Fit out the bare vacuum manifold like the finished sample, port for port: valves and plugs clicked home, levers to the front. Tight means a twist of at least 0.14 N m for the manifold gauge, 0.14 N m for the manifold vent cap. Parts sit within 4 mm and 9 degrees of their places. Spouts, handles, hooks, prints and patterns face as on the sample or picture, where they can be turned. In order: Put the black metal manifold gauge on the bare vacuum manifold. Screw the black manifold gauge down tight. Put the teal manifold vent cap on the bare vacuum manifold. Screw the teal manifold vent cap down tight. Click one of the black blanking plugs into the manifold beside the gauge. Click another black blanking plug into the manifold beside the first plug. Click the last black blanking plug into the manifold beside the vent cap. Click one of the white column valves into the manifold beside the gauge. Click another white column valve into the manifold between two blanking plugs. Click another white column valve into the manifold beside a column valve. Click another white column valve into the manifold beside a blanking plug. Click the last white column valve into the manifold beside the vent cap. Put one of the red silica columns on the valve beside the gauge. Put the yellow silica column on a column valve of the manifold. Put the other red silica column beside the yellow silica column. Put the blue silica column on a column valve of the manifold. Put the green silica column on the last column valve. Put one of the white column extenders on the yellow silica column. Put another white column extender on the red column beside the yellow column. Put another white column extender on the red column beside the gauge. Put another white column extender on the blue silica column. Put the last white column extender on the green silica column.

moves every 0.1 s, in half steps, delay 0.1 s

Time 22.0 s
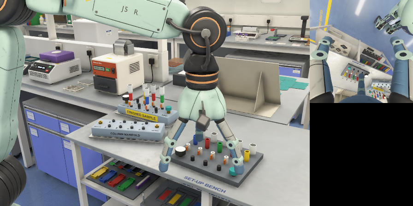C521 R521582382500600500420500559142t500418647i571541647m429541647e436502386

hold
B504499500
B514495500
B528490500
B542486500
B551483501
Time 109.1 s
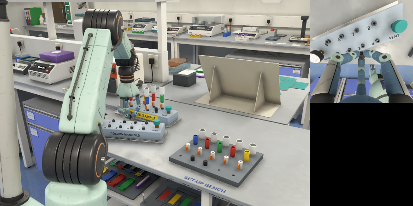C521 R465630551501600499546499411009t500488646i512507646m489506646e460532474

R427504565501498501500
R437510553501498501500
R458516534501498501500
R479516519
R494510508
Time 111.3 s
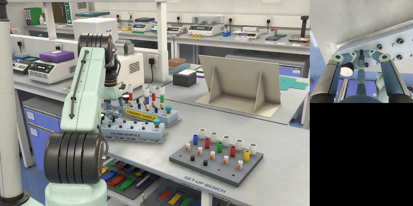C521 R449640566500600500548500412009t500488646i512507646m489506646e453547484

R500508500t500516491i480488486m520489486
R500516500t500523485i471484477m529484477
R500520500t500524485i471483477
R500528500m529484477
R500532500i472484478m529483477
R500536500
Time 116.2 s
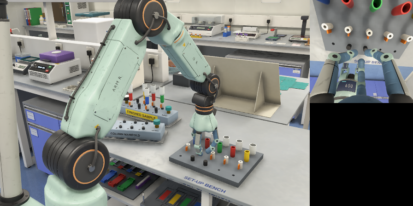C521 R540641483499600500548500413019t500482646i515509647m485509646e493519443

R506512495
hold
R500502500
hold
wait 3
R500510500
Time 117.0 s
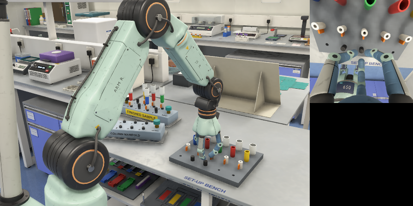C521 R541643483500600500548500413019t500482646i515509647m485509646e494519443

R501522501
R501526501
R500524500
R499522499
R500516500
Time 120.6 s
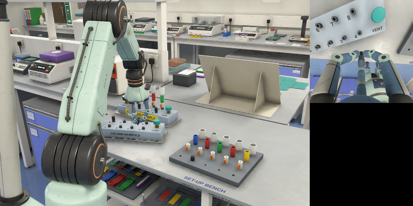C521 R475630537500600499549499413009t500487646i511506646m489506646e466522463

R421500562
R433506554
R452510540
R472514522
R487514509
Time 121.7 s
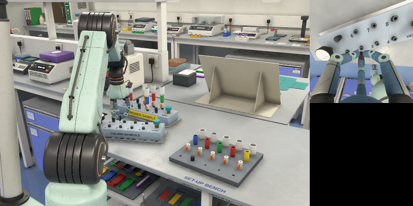C521 R458633550500600500549500413009t500487646i511506646m489506646e459531472

hold
R500506500
R500514500
R500518500
R500518500
R501514499
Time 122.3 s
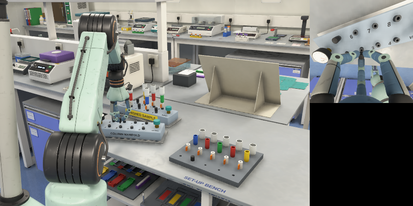C521 R458636550500600500549500413009t500487646i511506646m489506646e459532473

R501512499
R500512500
R499512501i488494493m513493492
R500508500
R500506500
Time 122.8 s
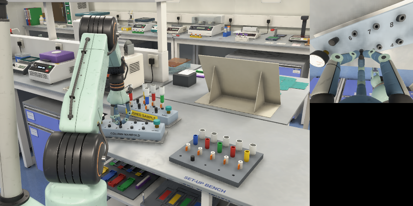C521 R459639550500600500549500413009t500487646i511506646m489506646e459533474

R500504500
hold
hold
R500508500t500516491i480489487m520488486
R500516500t500523486i471484478m529483477
R500524500t500523485i471484477m529483476
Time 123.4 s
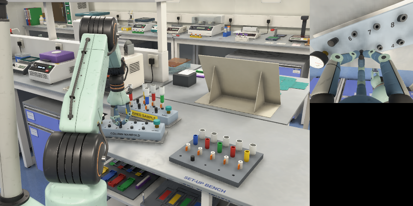C521 R459640550500600500549500413008t500488645i511506646m489506645e459534475

R500530500
R500534500i471483476m529483477
R499538499
R499540499
hold
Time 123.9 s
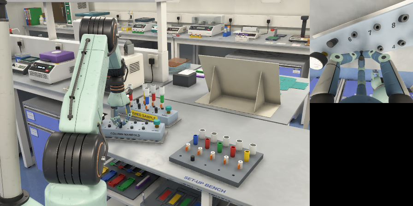C521 R459641550500600501549501413007t500489644i510506644m490506644e459534475

R500528500
R500516500
R500506500
R499498499
R499498499
hold
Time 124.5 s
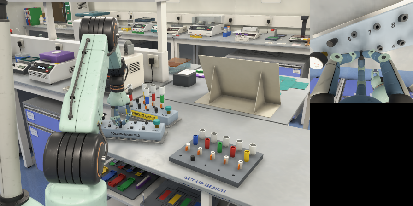C521 R459641550500600500549500413008t500488645i511505645m489506645e459534475

hold
R500498500
R500496500
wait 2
Rt500512494i484491490m516491490
Rt500499500i499500500m501500500
Rt500498500i502501500m498501500
Rt500498500m498501500
Ri501501499
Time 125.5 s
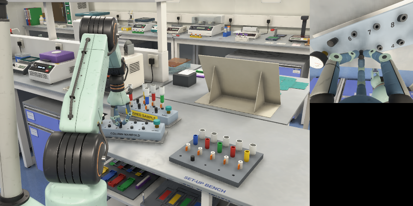C521 R459640550500600500549500413014t500485645i513507645m487508646e459533475

hold
R500494500
R500484500
R500472497
R502464496i501501501m499500500
R510466491t500498500i502501501m498501500
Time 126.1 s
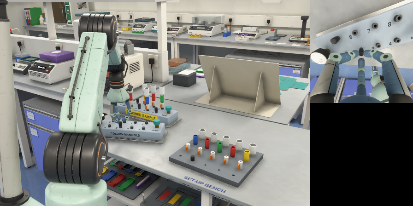C521 R459634549500600500549500413014t500485645i513507645m487508645e459531472

R528476478t500497501i503502501m498502501
R548486463500502500500t500497501m498502501
R565494450500504500500t500498501
R576500441500504500500
R580504437500504500500m499500500
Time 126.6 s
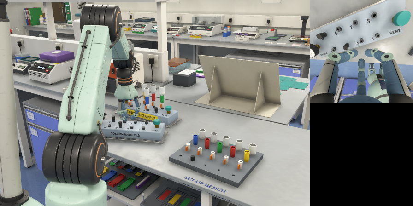C521 R473631538500600501547501412021t500482646i516509646m484509646e465523464

R580506437499504499500
R580508437499504499500
R580510434
R579510435500504500500
R580510437499504499500
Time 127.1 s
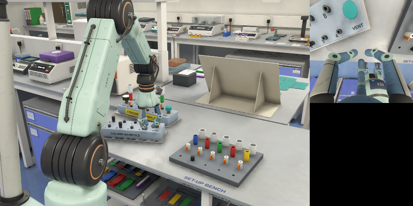C521 R494633520500600501544501410021t500481647i516509646m484509646e473518454

R580510437499504499500
R582512436499504499500
R580512437499504499500
R579514438499504499500
R579516438500504500500
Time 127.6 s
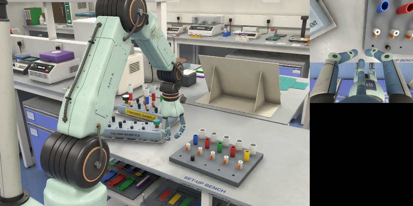C521 R516636503500600500541500409021t500481647i516509646m484509646e481516448

R572518442500504500500
R561522451
R543522467499502499500
R524520482
R509516492
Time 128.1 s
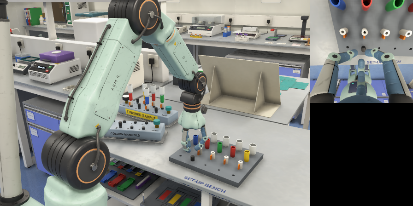C521 R530642492500600500539501408021t500481647i516509646m484509646e489518446

hold
R500502500
hold
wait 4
R501512501
R501522501
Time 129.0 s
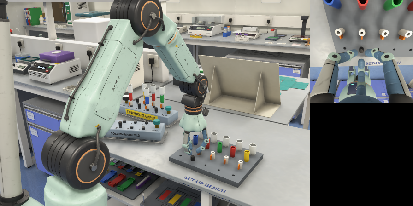C521 R531643491500600500539500408021t500481647i516509646m484509646e490519447

R499526501
R499524501
R500520500
R501514499
R500508500
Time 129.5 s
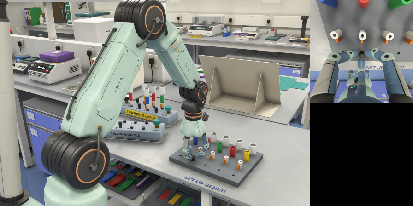C521 R531649491500600500539500408021t500481647i516509646m484509646e492522449

hold
R500500500
hold
Rt500505500i496498500m504498500
hold
Rt500505500m504498500
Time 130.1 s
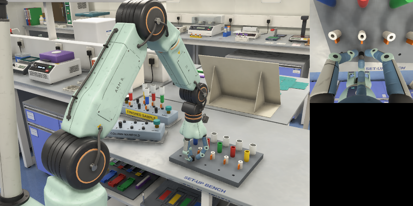C521 R531650491500600500539500408015t500485647i514508646m486508646e492522449

Rt500505500i496498500m504498500
Rt500505500i496498500m504498500
Rt500502499i497498499m503498499
Rt500505496i492495495m508495495
Rt500509494i488492492m513492492
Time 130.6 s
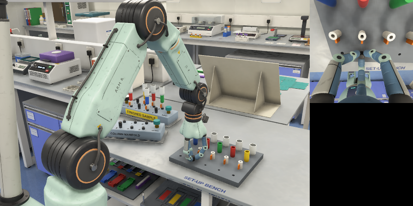C521 R531650491500600500539500408011t500487647i512507647m488507647e492522449

R500500500t500511494i487493492m513492491
R500490500t500510495m513493492
R499478501
R488470511
R477468526m512493493
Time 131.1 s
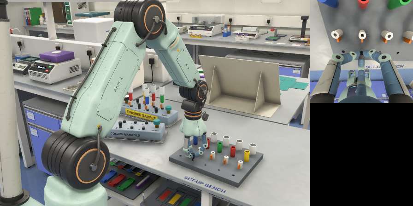C521 R530646492500600500539500408009t500488646i512506646m489506646e490520448

R460466546
R444468563
R433470572499502501500
R430472578
R430476578500502500500
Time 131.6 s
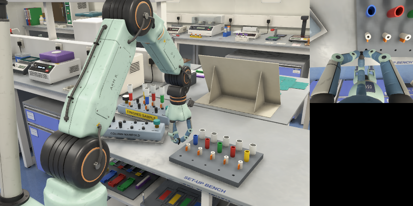C521 R515637509500600499538499407009t500488646i511506646m489506646e482519452

R429480576
R429480576501502501500
R429480579
R429482579501502501500
R430488575
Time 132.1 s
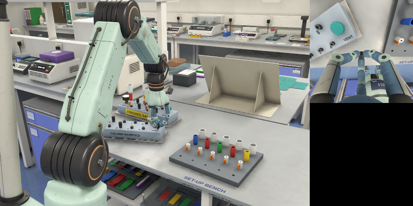C521 R496632530500600499536499407009t500488646i511506646m489506646e474523461

R436494570
R448500556
R467508538501502501500
R485512519
R495510507
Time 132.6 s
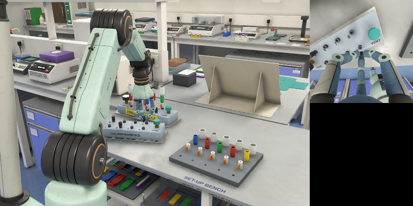C521 R484632544500600500535500406009t500488646i511506646m489506646e470529469

R499506501
hold
hold
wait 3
R500508500
R499518499
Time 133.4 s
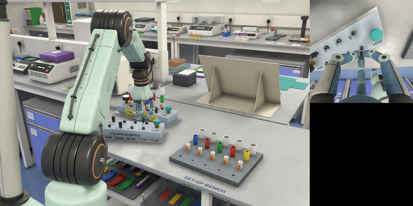C521 R484634544500600500535500406009t500488646i511506646m489506646e470529469

R499520499
R500518500
R501514499
R501512499
R500510500
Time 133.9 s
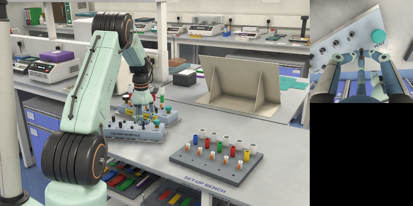C521 R484638544500600500535500406009t500488646i511506646m489506646e470531470

R500508500
R500506500
R500502500
hold
hold
R500508500t500516491i480489486m520489487
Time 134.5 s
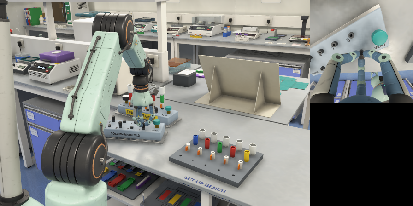C521 R484639544500600500535500406009t500488646i511506646m489506646e470531471

R500516500t500524485i471484476m529484477
R500522500
R500528500m529484477
R499534499t500523485i472484478m529484477
R500536497
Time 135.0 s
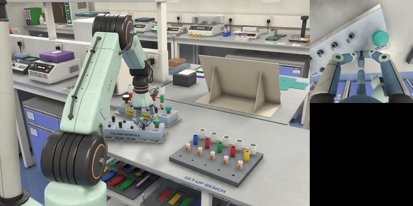C521 R484641544500600501535501406007t500489645i511506644m489506645e470532472

R500538497
hold
R500526497
R500512497
R500502497
R500494497
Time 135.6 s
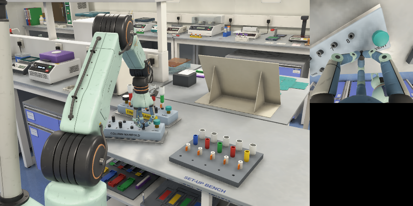C521 R484641544500600501535501406008t500489645i511505644m489506644e470532471

R500494497
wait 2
Rt500513493i484491490m516491490
Rt500501500i499500500m501500500
Rt500498500i502501500m498501500
R500496500t500498500i502501500m498501500
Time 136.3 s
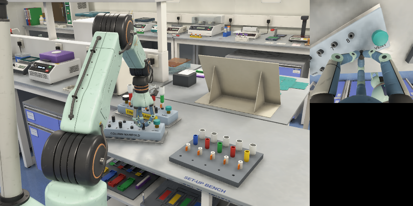C521 R484640544500600500535500406011t500487646i512506646m488506646e470531471

Rt500499499m499501499
hold
hold
hold
R500494500
R500482500
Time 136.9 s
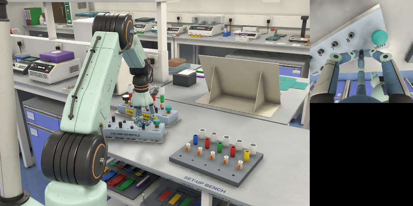C521 R484639544500600500535500406014t500485645i514507645m486507645e470531471

R504476496500498500500
R510478491500494500500t500498500i501501500m499501501
R519482486500486500500t500497501i502502501m498502501
R525486480500476500500
R531492475500470500500t500498501m498501501
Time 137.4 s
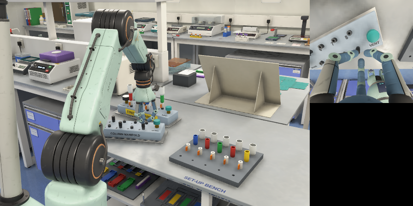C521 R488634541500600500545500411018t500483646i515508646m485508646e471528467

R536494474500466500500m499501501
R537496472499462499500i501501500
R537498472499462499500
R539498471500462500500
R539498471500462500500
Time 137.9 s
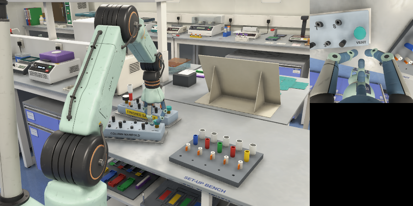C521 R498633533500600500573500431021t500482646i516509646m484509647e475525462

R536500471500464500500
R539502471500464500500
R539500471501462499500
R537500472499462499500
R537502472499462499500
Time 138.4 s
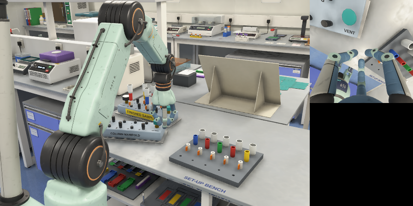C521 R508633525500600500592500461021t500482646i516509646m484509647e479523458

R537502472500462500500
R537502470500464500500
R537502470500464500500
R539502471500462500500
R537502472499462499500
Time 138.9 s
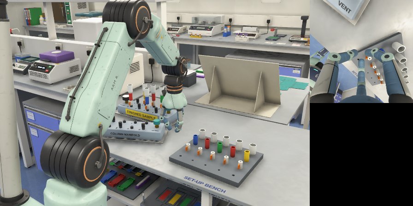C521 R519633516499600500600501499021t500482646i516509646m484509647e483521455

R537502472499462499500
R537502472501462499500
R539502471501462499500
R539500471500462500500
R536500471499464499500
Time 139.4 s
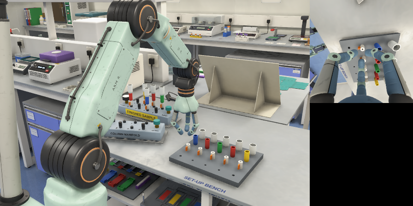C521 R528633509500600500595500531021t500482646i516509646m484509647e487521451

R536502471499464499500
R537502472500462500500
R539502471500462500500
R539502471499462499500
R539502471499462499500
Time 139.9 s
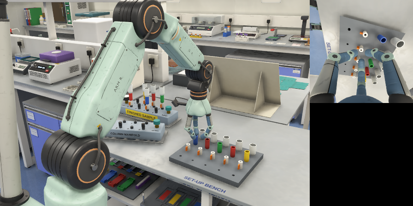C521 R539634501500600500578500563021t500482646i516509646m484509647e491521449

R537502472500462500500
R536502471500464500500
R539502471500464500500
R539502471499462499500
R537502472499462499500
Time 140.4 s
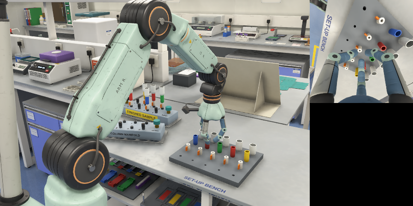C521 R550635492500600500548500588021t500482646i516509646m484509647e496522446

R537502472500462500500
R539504471500462500500
R539504471500462497500
R536504471500464497500
R536504471500464500500
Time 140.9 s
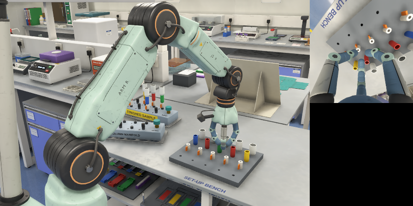C521 R559635485500600500518500598021t500482646i516509646m484509647e500524443

R537506472500462500500
R539510471500462500500
R534512472499466499500
R530512476499470499500
R521512484500480500500
